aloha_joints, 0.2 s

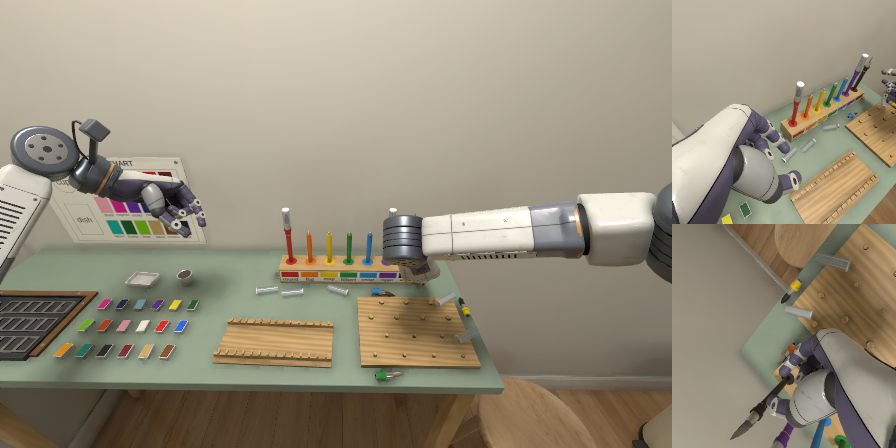R joints 106 29 -117 101 57 -81 -108, 659 -191 154, 95 -16 -26, -30 -41 -86, 14, tips 15 26 124, 15 68 125, 6 43 74, -10 40 66, -21 39 59. L joints 61 49 -26 83 94 -90 21, 585 280 262, -26 -57 -78, -95 31 8, 13, tips 15 -27 124, 15 -66 126, 6 -43 74, -10 -40 66, -21 -39 60. Torso joints 625. Base. Camera 139 1 557, 84 1 -55, 1 -100 0
[1.072, 0.863, -0.447, 1.450, 1.637, -1.566, 0.362, 0.14, 0.015, -0.027, 0.124, 0.015, -0.066, 0.126, 0.006, -0.043, 0.074, -0.010, -0.040, 0.066, -0.021, -0.039, 0.060, 1.844, 0.498, -2.045, 1.755, 0.996, -1.412, -1.886, 0.15, 0.015, 0.026, 0.124, 0.015, 0.068, 0.125, 0.006, 0.043, 0.074, -0.010, 0.040, 0.066, -0.021, 0.039, 0.059, 0.625, 0.000, 0.000, 0.000]

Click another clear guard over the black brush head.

[1.072, 0.863, -0.447, 1.450, 1.637, -1.566, 0.362, 0.14, 0.015, -0.026, 0.124, 0.015, -0.066, 0.126, 0.006, -0.043, 0.074, -0.010, -0.040, 0.066, -0.021, -0.039, 0.060, 1.831, 0.530, -2.024, 1.779, 0.993, -1.386, -1.730, 0.14, 0.015, 0.026, 0.124, 0.015, 0.068, 0.125, 0.006, 0.044, 0.074, -0.010, 0.040, 0.066, -0.021, 0.039, 0.059, 0.625, 0.000, 0.000, 0.000]
